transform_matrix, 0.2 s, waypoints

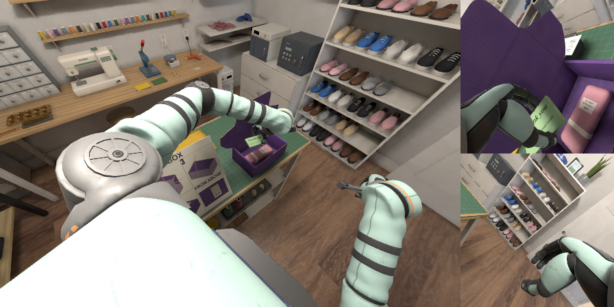R 503 -113 227, 20 -2 -98, 97 -11 20, 30, tips 12 18 104, 18 60 105, 3 60 105. L 527 295 162, -12 6 -99, -46 -89 1, 50, tips 13 -7 104, 18 -69 105, 4 -70 105. Base. Head 41 52. Camera 51 50 713, 46 41 -79, 66 -75 0
right matrix: 0.110 0.974 0.200 0.503 0.994 -0.108 -0.021 -0.113 0.001 0.201 -0.980 0.227; gripper: 0.030; thumb: 0.012 0.018 0.104; index: 0.018 0.060 0.105; middle: 0.003 0.060 0.105
left matrix: 0.880 -0.461 -0.119 0.527 -0.457 -0.888 0.055 0.295 -0.131 0.006 -0.991 0.162; gripper: 0.050; thumb: 0.013 -0.007 0.104; index: 0.018 -0.069 0.105; middle: 0.004 -0.070 0.105
base: 0.000 0.000 0.000
head: 0.719 0.901

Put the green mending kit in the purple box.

right matrix: 0.110 0.974 0.200 0.502 0.994 -0.108 -0.021 -0.113 0.002 0.201 -0.980 0.227; index: 0.018 0.061 0.106; middle: 0.003 0.061 0.105
left matrix: 0.884 -0.455 -0.108 0.532 -0.452 -0.890 0.054 0.297 -0.120 0.001 -0.993 0.115; gripper: 0.035; thumb: 0.014 -0.023 0.103; index: 0.018 -0.059 0.105; middle: 0.004 -0.063 0.104
